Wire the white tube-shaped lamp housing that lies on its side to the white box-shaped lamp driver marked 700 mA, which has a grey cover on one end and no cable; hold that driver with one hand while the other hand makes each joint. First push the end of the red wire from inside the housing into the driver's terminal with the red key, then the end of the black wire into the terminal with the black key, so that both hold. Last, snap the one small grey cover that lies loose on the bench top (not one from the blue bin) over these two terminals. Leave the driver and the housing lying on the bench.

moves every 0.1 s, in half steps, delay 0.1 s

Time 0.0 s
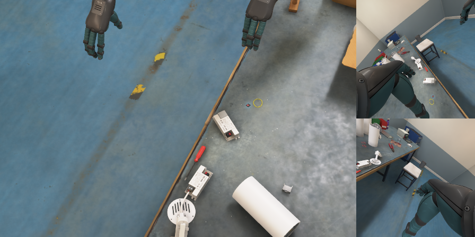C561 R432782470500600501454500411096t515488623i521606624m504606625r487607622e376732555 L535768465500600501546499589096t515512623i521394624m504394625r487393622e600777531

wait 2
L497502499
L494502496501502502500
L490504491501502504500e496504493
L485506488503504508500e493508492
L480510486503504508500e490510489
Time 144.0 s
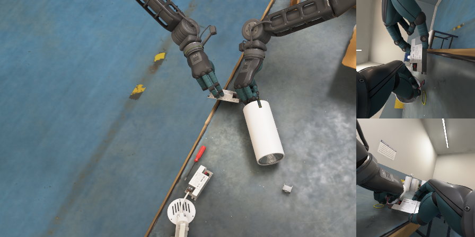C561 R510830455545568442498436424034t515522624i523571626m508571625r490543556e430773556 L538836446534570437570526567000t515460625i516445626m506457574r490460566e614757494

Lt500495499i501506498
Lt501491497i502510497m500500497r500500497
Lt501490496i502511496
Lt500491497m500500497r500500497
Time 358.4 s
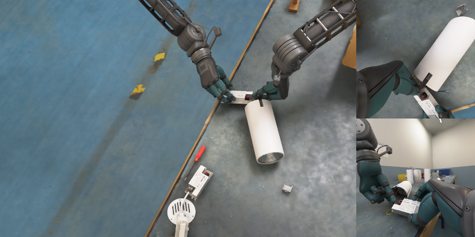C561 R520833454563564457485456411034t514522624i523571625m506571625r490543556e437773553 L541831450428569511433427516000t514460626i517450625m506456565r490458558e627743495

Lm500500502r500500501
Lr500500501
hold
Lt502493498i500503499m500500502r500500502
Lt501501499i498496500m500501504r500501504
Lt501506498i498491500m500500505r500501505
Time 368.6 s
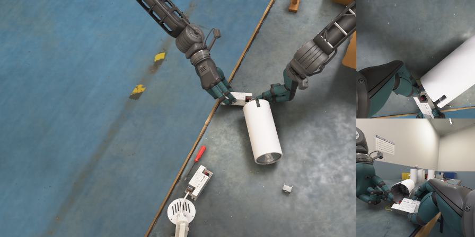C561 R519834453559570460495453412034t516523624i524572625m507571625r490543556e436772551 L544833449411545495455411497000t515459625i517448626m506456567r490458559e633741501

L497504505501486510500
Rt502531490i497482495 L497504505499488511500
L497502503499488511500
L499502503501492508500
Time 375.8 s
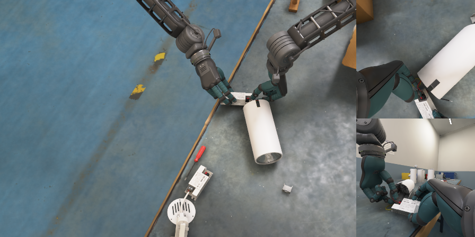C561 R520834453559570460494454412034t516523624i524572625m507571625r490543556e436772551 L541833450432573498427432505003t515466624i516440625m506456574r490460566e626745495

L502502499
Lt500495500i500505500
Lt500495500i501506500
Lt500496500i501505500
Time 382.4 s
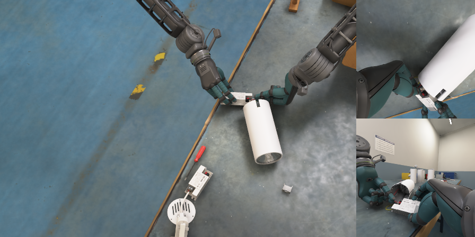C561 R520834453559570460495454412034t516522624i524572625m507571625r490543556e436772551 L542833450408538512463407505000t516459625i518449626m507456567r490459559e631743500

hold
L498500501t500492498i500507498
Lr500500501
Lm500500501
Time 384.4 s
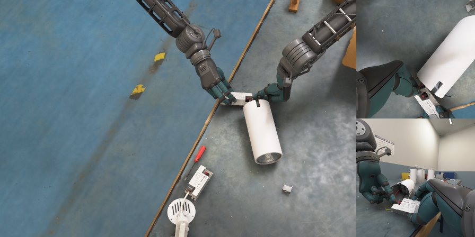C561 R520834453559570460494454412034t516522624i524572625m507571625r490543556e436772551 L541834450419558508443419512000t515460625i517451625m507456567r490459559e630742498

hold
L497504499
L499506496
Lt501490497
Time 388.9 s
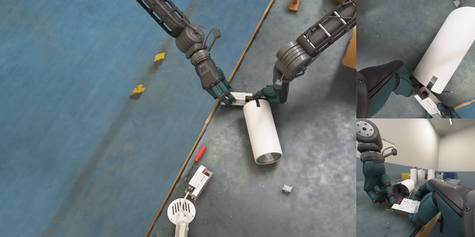C561 R520834453559570460495453412034t516523624i523572625m507571625r490543556e436771551 L540834450424563517440423520000t510456624i517449625m507456567r490459559e627743495

hold
hold
hold
hold
hold
hold
hold
hold
hold
hold
hold
hold
hold
hold
Rt501532489
hold
hold
hold
hold
hold
hold
hold
hold
hold
hold
hold
hold
hold
hold
hold
hold
hold
hold
hold
hold
hold
hold
hold
hold
hold
hold
hold
hold
Rt500531490i499482496
hold
hold
hold
Rt500529491i498484496m499485495
Rt500528491
Rm499486495
Rt500527492
Ri498485496
hold
hold
hold
hold
Rt500529491i498484496m499485494
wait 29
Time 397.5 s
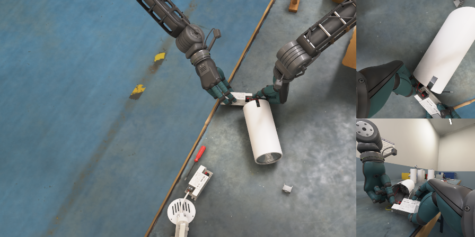C561 R520834453559570460495453412034t516523624i524572626m507571625r490543556e436772551 L540834450424563517440423520000t510456624i517449625m507456567r490459559e627743495

hold
hold
hold
hold
hold
hold
hold
hold
hold
hold
hold
hold
hold
hold
hold
hold
hold
hold
hold
hold
hold
hold
hold
hold
hold
hold
hold
hold
hold
Rt501529491i498483496
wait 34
L504496505
L505492509
L503492509t506497499i501504498m500500501r500500501
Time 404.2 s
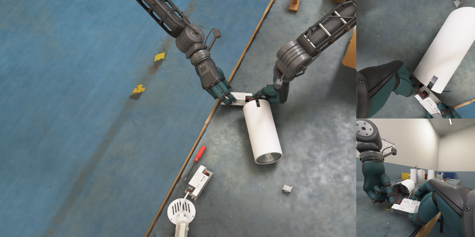C561 R520834453559570460495453412034t516523624i524572626m507571625r490543556e436772551 L541834451425563517439423520000t510456624i517449625m507456567r490459559e627743495

L497496505t505505500i499497500m500500505r500501504
L496498501t505509500i499491500m500500507r500501506
L498498501500498500500t505509500i499491500
L501498497506490498500r500500503
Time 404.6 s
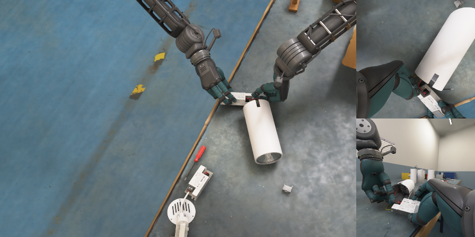C561 R520834453559570460495453412034t516523624i524572626m507571625r490543556e436772551 L540833451424563516439423520000t514462624i516445625m507456572r490460564e628742496

L501498497510480499500m500500501
L501496496514474497500
L501498497514474497500
L503498495514474497500
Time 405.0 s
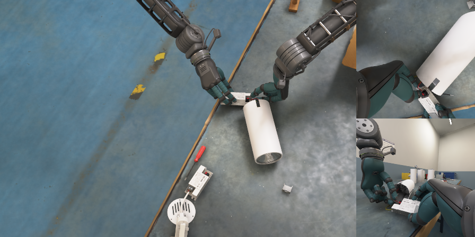C561 R520834453559570460495453412034t516523624i524572626m507571625r490543556e436772551 L541832450424564510437423506003t515466624i516440625m507456574r490460566e627743495

L503498495512476498500
L501498497508484499500
hold
L501500502502498499500
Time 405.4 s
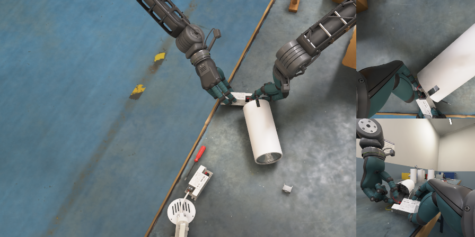C561 R520834453559570460495453412034t516523624i524572626m507571625r490543556e436772551 L541832449423564504436424491003t515466624i516440625m507456574r490460566e626743495

hold
hold
Lt499496500i500504500
hold
Lt500496500i500504500
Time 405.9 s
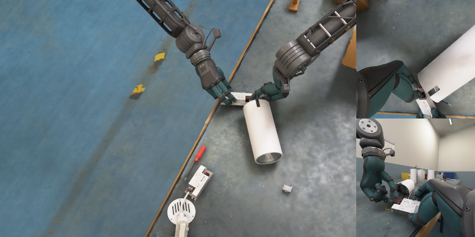C561 R520834453559570460495453412034t516523624i524572626m507571625r490543556e436772551 L541832450423564504436424491000t515464624i516442625m507456574r490460566e626744495

Lt500497500i500504500
Lt500497500i500504500
Lt500497500i500505500
Lt500497500i501505499
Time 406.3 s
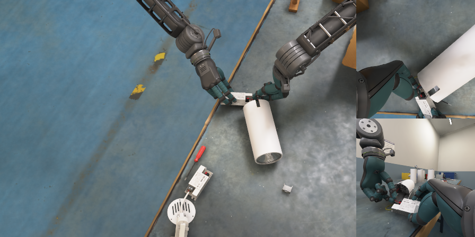C561 R520834453559570460495453412034t516523624i524572626m507571625r490543556e436772551 L541832450423564504436424491000t515461624i516446626m507456574r490460566e626744495

Lt500496500i501505499
Li501505498
Lt500495500i501505499
Lt500494500
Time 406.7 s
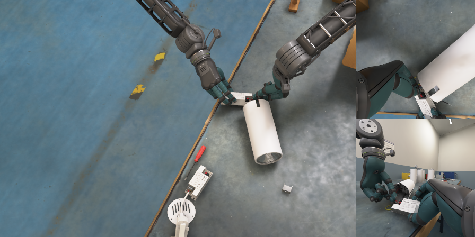C561 R520834453559570460495453412034t516523624i524572626m507571625r490543556e436772551 L541832449423564504436424491000t515459625i517448626m507456574r490460566e626743495

Lt500499500
L498502501t500497499i500504499
Rt502528491 Lt501494498i501508498m500500498r500500498
Lm500500497r500500497
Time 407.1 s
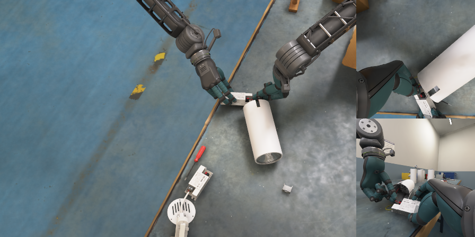C561 R520834453559570460495454412034t516523624i524572626m507571625r490543556e436772551 L541832449423564504436424491000t515459625i516447626m507456574r490460566e626744495

Lm500500497
Lm500500497r500500497
L500502500m500500497r500499498
L502504499r500499498
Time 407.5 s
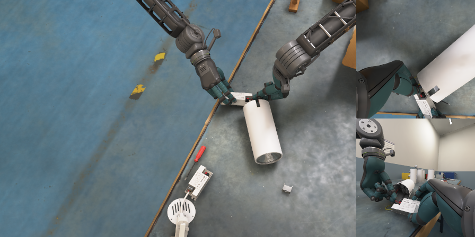C561 R520834453559570460495453412034t516523624i524572626m507571625r490543556e436772551 L541832449423564504436424491000t515458625i517447626m507456570r490459562e626744495

L503508501
L503508501
L500508500
L500504500
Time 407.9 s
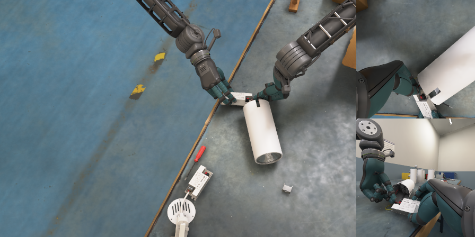C561 R520834453559570460495453412034t516523624i524572626m507571625r490543556e436772551 L541833449423564504436424491000t515458625i517447626m507456568r490459561e626744495

hold
hold
hold
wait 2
L482498504
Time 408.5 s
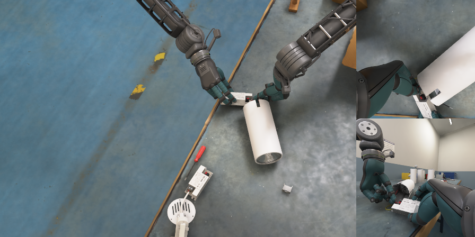C561 R520834453559570460495453412034t516523624i524572626m507571625r490543556e436772551 L541834449423564504436424491000t515458625i517447626m507456568r490459561e626744495

L470498506
L482498504
L500500500
Rt501529491i498482495 L508502499
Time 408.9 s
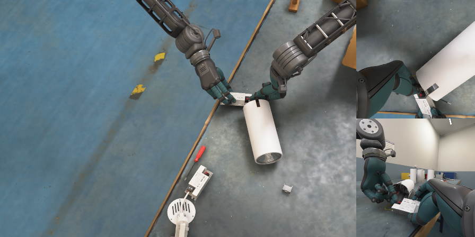C561 R519834453559570460494453412034t516523624i524572626m507571625r490543556e436771551 L539833450424564504436424491000t515457625i517446626m507456568r490459561e625745495

L508502499t500495498
hold
hold
hold
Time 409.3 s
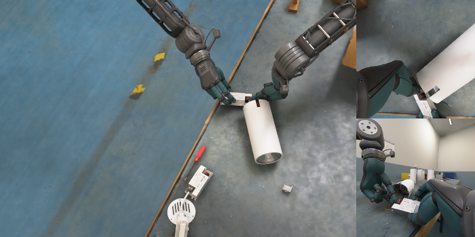C561 R519834453559570459494453412034t516522624i524572625m507571625r490543556e436772551 L540833450423564504436424491000t515458625i517448626m507456568r490459561e626744495

R503508503
L500500500
R503510503
R503512503t500530490 L499500498
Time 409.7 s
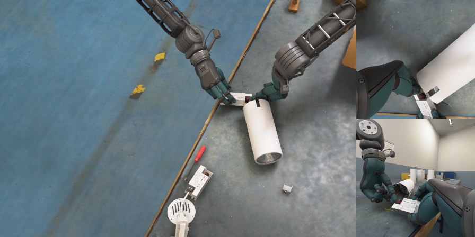C561 R519834453559570459494453412034t516523624i524572625m507571625r490543556e437772551 L540833449423564504436424491000t515458625i517448626m507456568r490459561e626744495

R503512503
hold
Rt500531490i498480495m499483494
Rt500532489i498479494
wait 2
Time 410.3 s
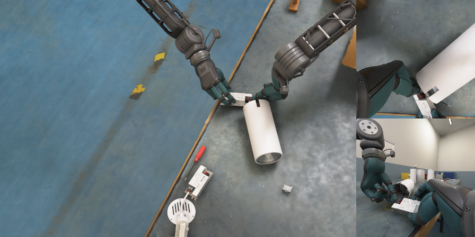C561 R519835453559570460494454412034t517523624i524573626m507572625r490543556e437772551 L540833449423564504436424491000t515458625i517448626m507456568r490459561e625745495

L479500505
L464498506
L476498504
L503502501
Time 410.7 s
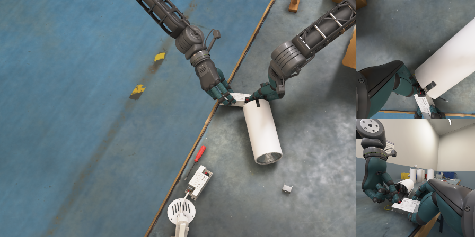C561 R519835452559570459494454412034t517523624i524573625m507571625r490543556e437772551 L537833449424565504435424491000t515456624i517446626m507456568r490459561e624746494

L513504500
L513502500
Rt498532489 L508502499
hold
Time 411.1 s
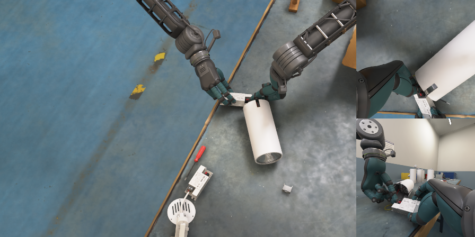C561 R519835452559569459494453412034t517523624i524573626m507571625r490543556e437772551 L539833449423564504436424491000t515457624i517447626m507456568r490459561e625745495

hold
hold
hold
L501502504
hold
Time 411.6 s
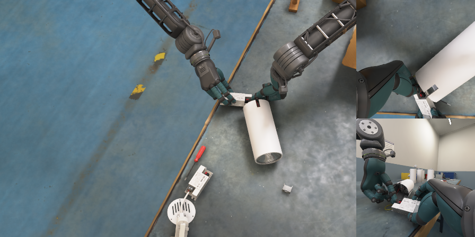C561 R519835452559569459494453412034t517523624i524573625m507571625r490543556e437772551 L539834449423564504436424491000t515457624i517447626m507456568r490459561e625745495

hold
Rt497531489i497480494
hold
hold
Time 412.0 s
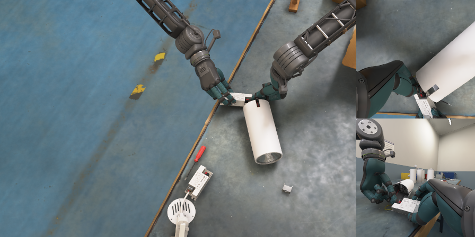C561 R519835453559569459494453412034t517523624i524573625m507571625r490543556e437772551 L539834450423564504436424491000t515457624i517447626m507456568r490459561e625745495

hold
hold
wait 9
L498500501
L496500501
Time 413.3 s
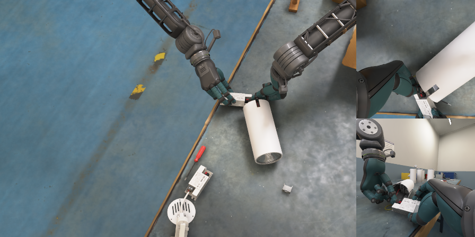C561 R519835453559569459494453412034t517523624i523573625m507572625r490543556e437772551 L539834450423564504436424491000t515456624i517447626m507456568r490459561e625745495

L496500501
Rt496531489
hold
hold
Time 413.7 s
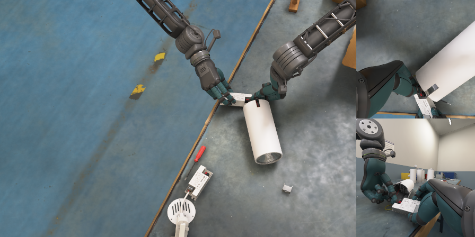C561 R519835453559569459494453412034t516523624i523573625m507572625r490543556e437772551 L539834450424564504436424491000t515456624i517447626m507456568r490459561e625745495

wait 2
L500502500
L504502501
L506500500
L507500502e503492497
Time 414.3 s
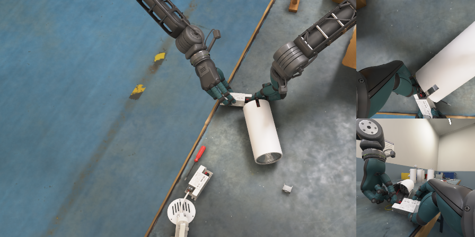C561 R519835453559569459494453412034t516523624i523573625m507572625r490543556e437772551 L539834450423564504436424491000t514456624i517447626m507456568r490459561e625745495

L504500501
hold
hold
hold
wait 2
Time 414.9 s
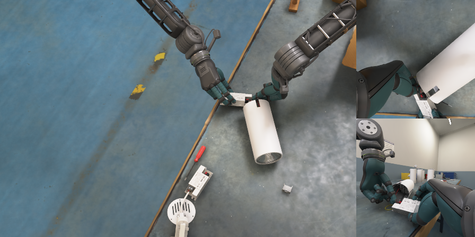C561 R519835453559569459494453412034t516523624i523573625m507572625r490543556e437772551 L540834450423564504436424491000t515456624i517448626m507456568r490459561e625744494

Lt501497499i501505499
Lt501502500i500500499m500500502r500501502
Lt501508500i499494500m500500505r500501505
Lt500509500i498490501m500500506
Lt500509500i498490499
Li499490498
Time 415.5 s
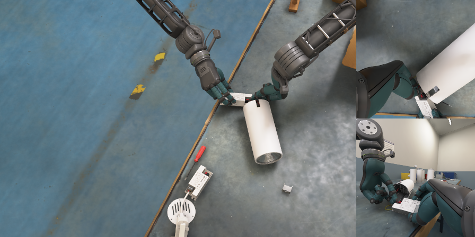C561 R519835453559569459494453412034t516523624i523573625m507572625r490543556e437772551 L540834450423564504436424491000t515464624i516445626m507456574r490460565e625744494

Rt495531489 Lt500502500i500496498
Li500499500
Lt500499500
hold
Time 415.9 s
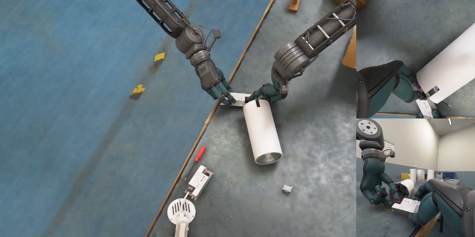C561 R519835453559569459494453412034t516523624i523573625m507572625r490543556e437772551 L540834450423564504436424491004t515467624i516439625m507456575r490460566e625744494

L502502499499504503500t500499500
L503502497494510506500
L504504494491514510500
L504504492491518511500
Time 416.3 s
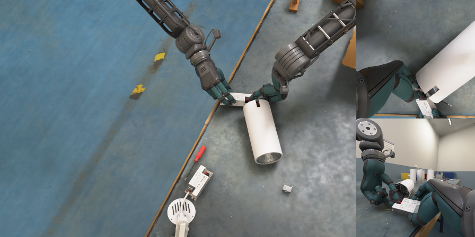C561 R519834453559569459494453412034t516523624i523573625m507572625r490543556e437772551 L540834449422562506438422496003t515466624i516440625m507456575r490460566e626744495

L503504495493514511500
hold
hold
hold
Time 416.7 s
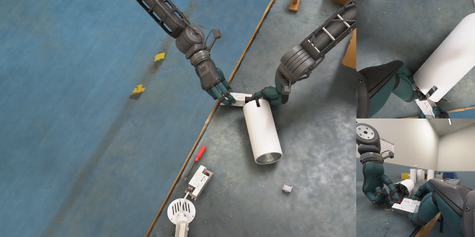C561 R519834453559569459494453412034t515523624i523573625m507572625r490543556e437772551 L540834448419558510442418503003t515466624i516440625m507456575r490460566e627744496

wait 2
L503502503
L502502506
L502502506
hold
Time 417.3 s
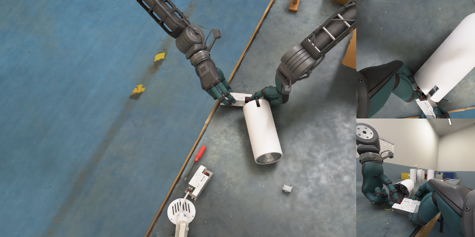C561 R519834453559569459494453412034t515523624i523573625m507572625r490543556e437772551 L540834449419558509442418503003t515466624i516440625m507456575r490460566e627744496

hold
Lt500495500i500505500
hold
Lt500495500i500505500
Lt500495500i501506500
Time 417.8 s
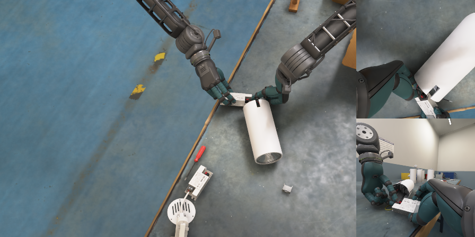C561 R519834453559569459494453412034t515523624i523573625m507572625r490543556e437772551 L540834449419558509442418503000t515462624i516444626m507456575r490460566e627744496

Lt500495500i501505500
Lt500495500i501506499
Lt500498499i500503499
Lt501494498i501507498m500500498r500500499
